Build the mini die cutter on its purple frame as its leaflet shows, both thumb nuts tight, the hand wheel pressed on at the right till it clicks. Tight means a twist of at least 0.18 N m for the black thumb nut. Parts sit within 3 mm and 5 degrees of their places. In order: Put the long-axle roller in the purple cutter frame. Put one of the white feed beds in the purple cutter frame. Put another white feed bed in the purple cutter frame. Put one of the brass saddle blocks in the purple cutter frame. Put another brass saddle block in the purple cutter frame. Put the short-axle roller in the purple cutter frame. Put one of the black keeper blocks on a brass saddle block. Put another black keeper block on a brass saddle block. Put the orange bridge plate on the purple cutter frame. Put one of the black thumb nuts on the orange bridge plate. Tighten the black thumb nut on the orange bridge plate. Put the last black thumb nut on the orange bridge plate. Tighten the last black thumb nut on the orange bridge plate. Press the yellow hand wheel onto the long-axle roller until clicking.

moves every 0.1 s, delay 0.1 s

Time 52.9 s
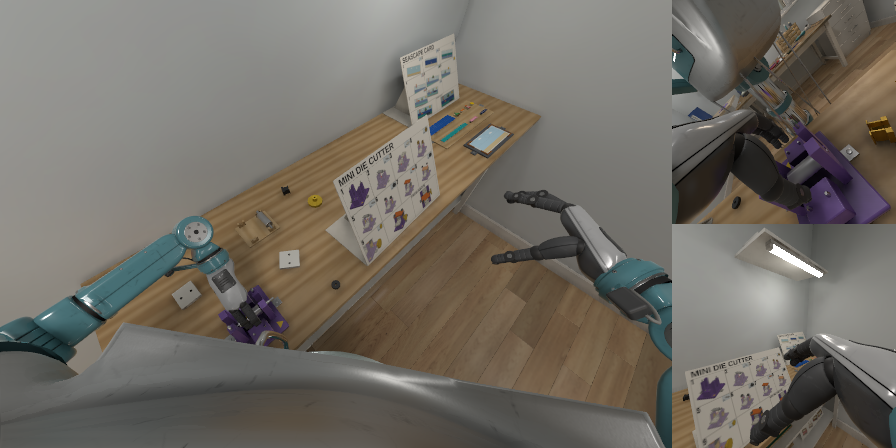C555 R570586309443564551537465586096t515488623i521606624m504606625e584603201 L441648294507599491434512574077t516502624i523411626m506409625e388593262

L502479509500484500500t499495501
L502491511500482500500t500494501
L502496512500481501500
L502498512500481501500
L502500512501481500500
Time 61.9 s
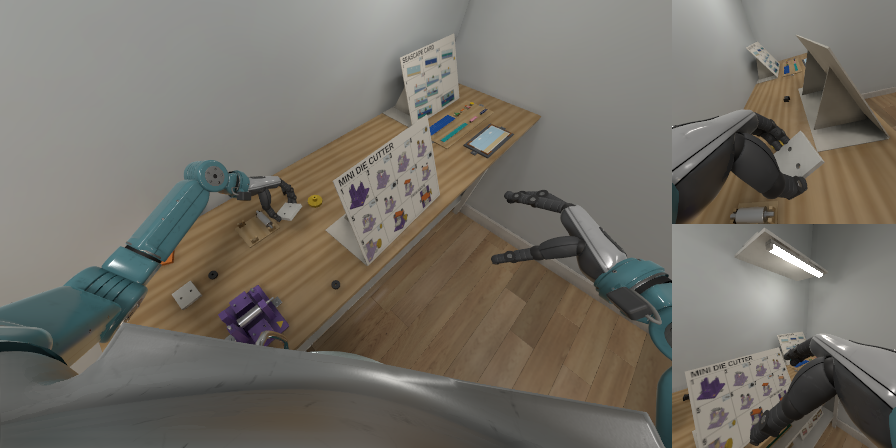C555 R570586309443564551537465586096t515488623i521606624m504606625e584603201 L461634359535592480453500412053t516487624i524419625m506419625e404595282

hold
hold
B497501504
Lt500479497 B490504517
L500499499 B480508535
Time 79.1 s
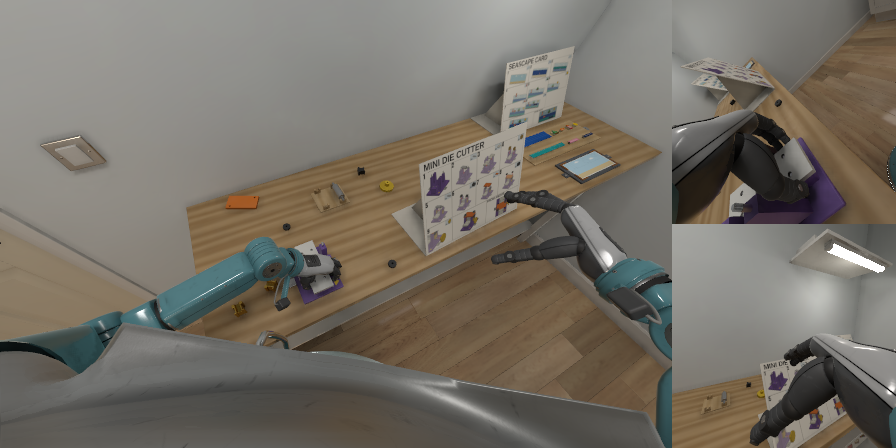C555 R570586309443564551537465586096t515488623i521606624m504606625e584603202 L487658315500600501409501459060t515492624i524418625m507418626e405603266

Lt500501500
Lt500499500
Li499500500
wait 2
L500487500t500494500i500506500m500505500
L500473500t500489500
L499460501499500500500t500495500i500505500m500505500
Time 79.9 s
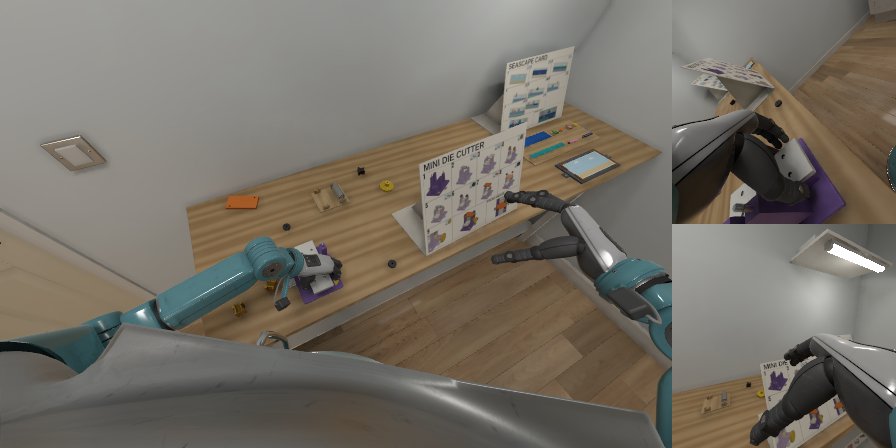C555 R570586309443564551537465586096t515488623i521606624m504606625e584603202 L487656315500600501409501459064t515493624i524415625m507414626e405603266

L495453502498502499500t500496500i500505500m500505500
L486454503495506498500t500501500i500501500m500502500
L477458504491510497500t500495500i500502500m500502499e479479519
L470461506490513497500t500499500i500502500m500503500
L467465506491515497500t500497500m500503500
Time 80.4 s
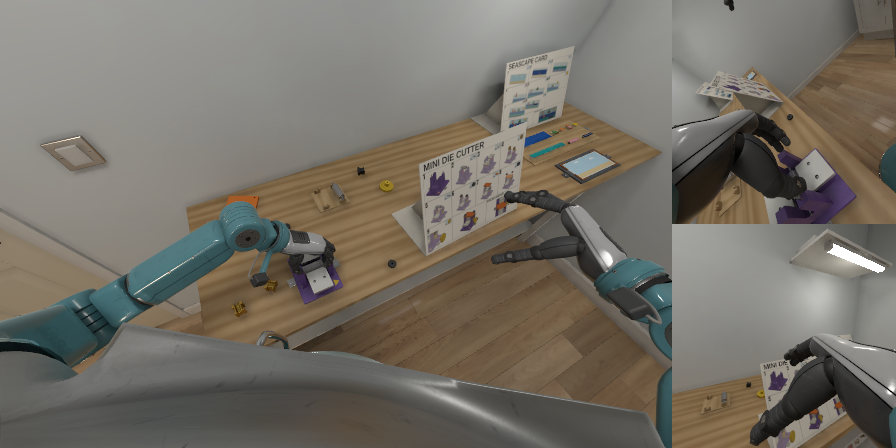C555 R570586309443564551537465586096t515488623i521606624m504606625e584603202 L481634316503600494406500467050t515486624i524421625m507420625e398596274

L465480506494516498500t500490499i500506500m500506499
L464498506497517499500t500497500i500501500m500501500
L466519505500517500500t500501500
L469535504503517501500
L472542502507516500500
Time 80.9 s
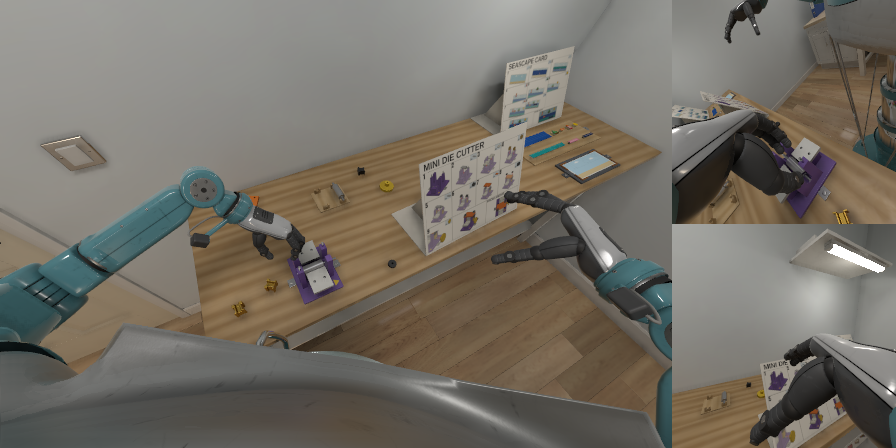C555 R570586309443564551537465586096t515488623i521606624m504606625e584603202 L463628319502599485400501496041t515480624i524424625m507424625e388585278

L474541501510514500500
L478539499509511500500t500501500
L484535498507508500500
L492527497504504500500
L498518497
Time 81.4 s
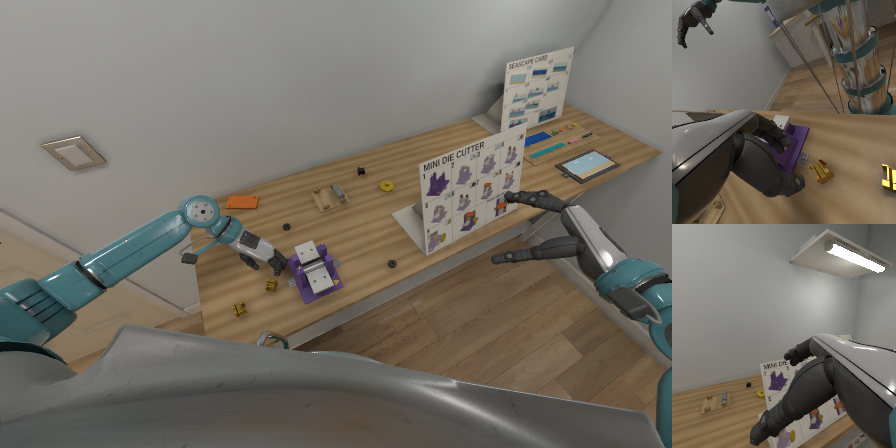C555 R570586309443564551537465586096t515488623i521606624m504606625e584603202 L451649320500600498402501519044t515483624i524424625m507424625e387587273

L500509498
L500503500
hold
hold
hold
L499506497
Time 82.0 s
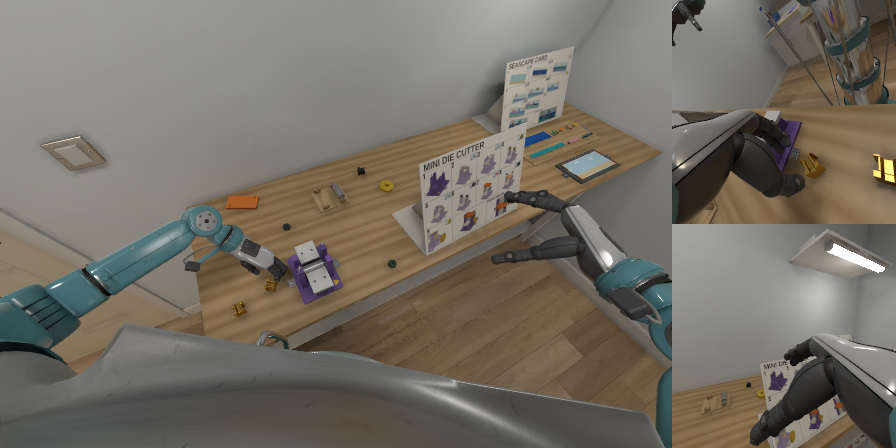C555 R570586309443564551537465586096t515488623i521606624m504606625e584603202 L450654319500600500402500520044t515483624i524424625m507424625e387588272

L499512495
L499518494
L499522494501500500500
L499522496
L499519498
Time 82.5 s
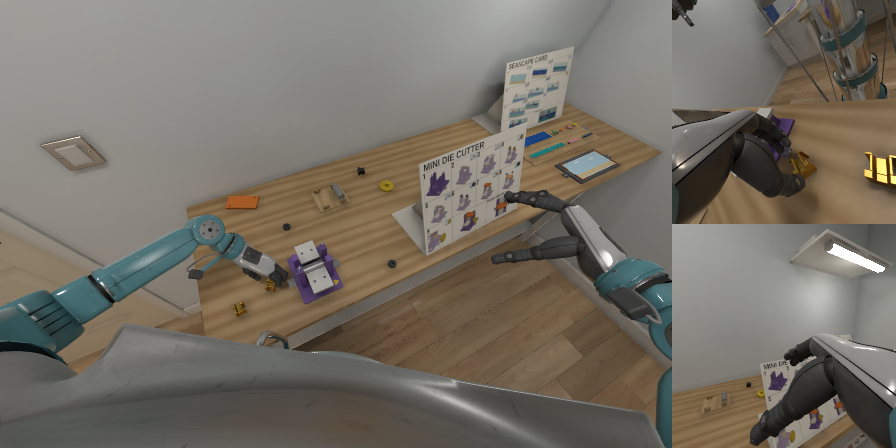C555 R570586309443564551537465586096t515488623i521606624m504606625e584603202 L450661317500600500402500520044t515483624i524424625m507424625e389591270

L500513500
L500508500
hold
L500501500
hold
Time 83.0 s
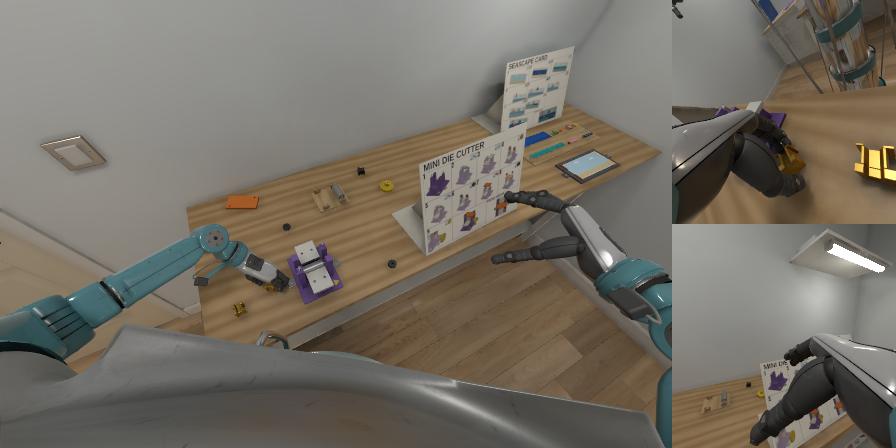C555 R570586309443564551537465586096t515488623i521606624m504606625e584603202 L449667317500600500402500520044t515483624i524424625m507424625e391593270

hold
Lt500495500i500505500m500505500
hold
Lm500505500
Lt500496500i500505500m500505500
Lt500496500m500505500
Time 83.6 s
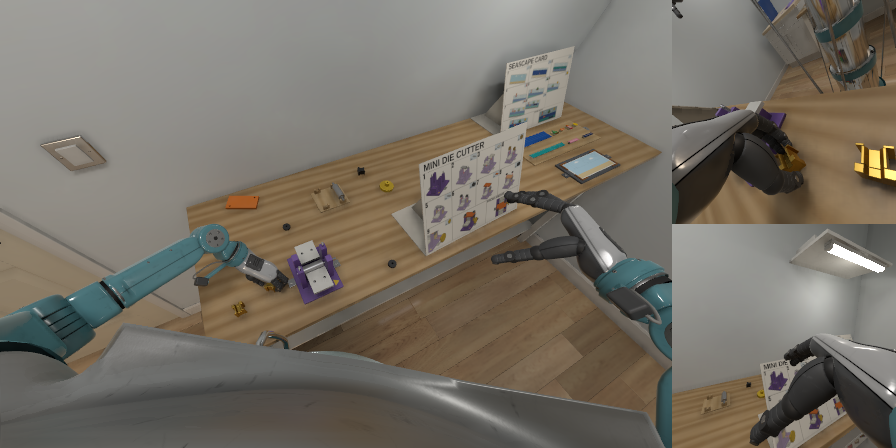C555 R570586309443564551537465586096t515488623i521606624m504606625e584603202 L449667317500600501402500520035t515478624i524428625m507429625e391593270

Lt500496500i500505500m500505500
Lt500496500i500505500m499500500
Lt500496500i500505500m500499500
Lt500496500i500502500m500498500
Lt500495499i500503499m500504499
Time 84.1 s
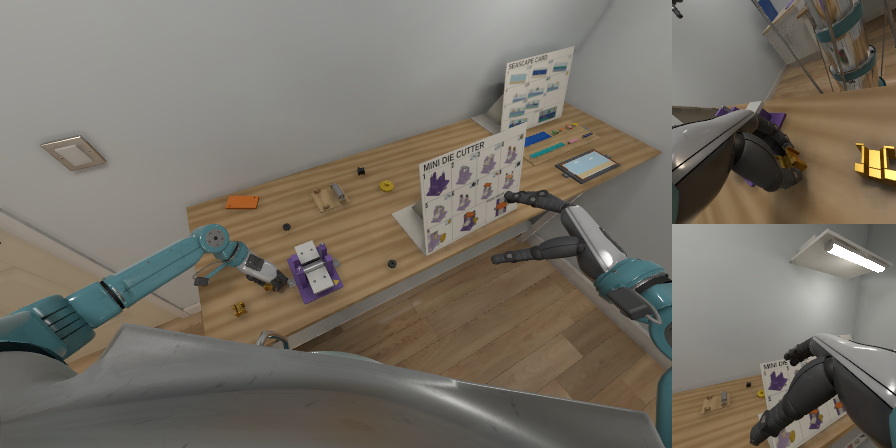C555 R570586309443564551537465586096t515488623i521606624m504606625e584603202 L449667317500600501402500520026t515474625i524434626m506432625e391593270

Lt501484495i499508497m500510497
Lt503473490i498514495m499514494
Lt503471488i498515495m499514494
Lt503471489i498516495
hold
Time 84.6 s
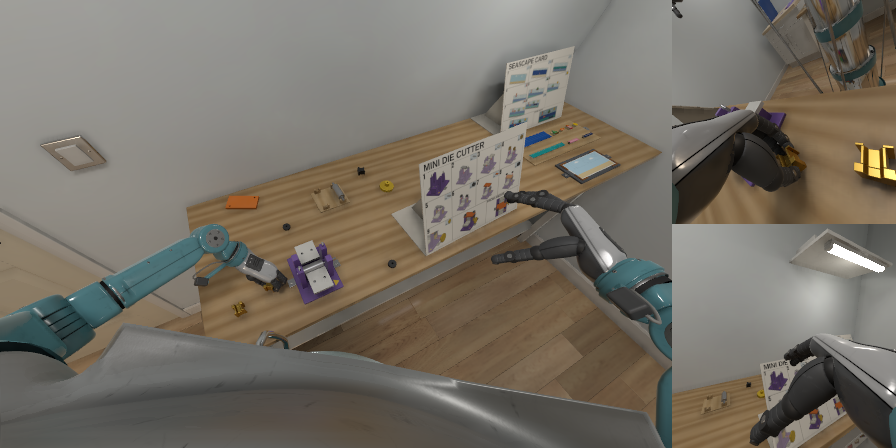C555 R570586309443564551537465586096t515488623i521606624m504606625e584603202 L449667317500600501402500520021t515471624i524435625m506435624e391593270

Li497516495m500514495
hold
L500494500
L500483500
L500472501497499501500
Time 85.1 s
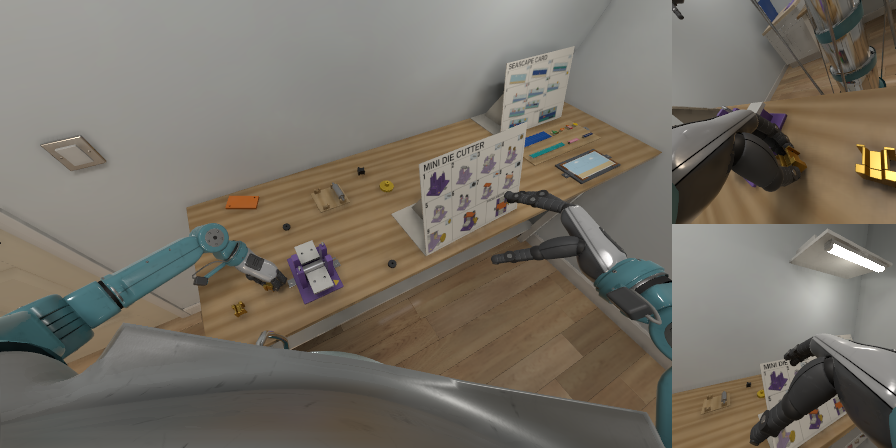C555 R570586309443564551537465586096t515488623i521606624m504606625e584603201 L449665317500600501402500520021t515471624i524436625m507435625e391592270

L500464501493499501500
L500462502489500502500
L500466503486500502500
L501469503484500502500
L501470503484500503500
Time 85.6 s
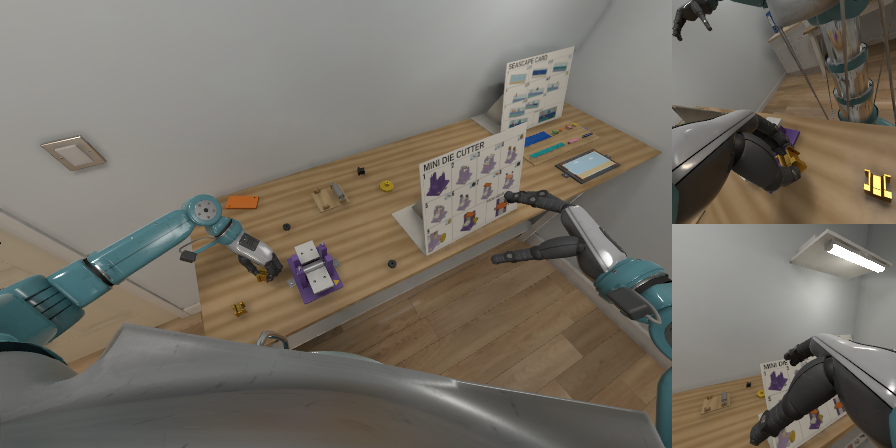C555 R570586309443564551537465586096t515488623i521606624m504606625e584603202 L449649317497599486402500519021t515471624i524436625m507435625e388587275

L501472503485500503500
L500475502487500502500
L500480501489500502500
L501486501492500501500
L501492501496500501500
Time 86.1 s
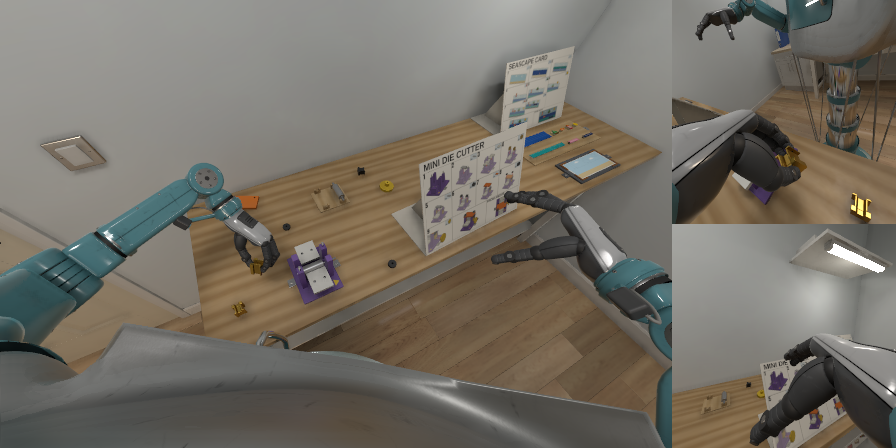C555 R570586309443564551537465586096t515488623i521606624m504606625e584603202 L449634317492592460402500519021t515471624i524436625m507435625e392585284

hold
hold
hold
B500497504
B500488517
Lt504471489 B500477535
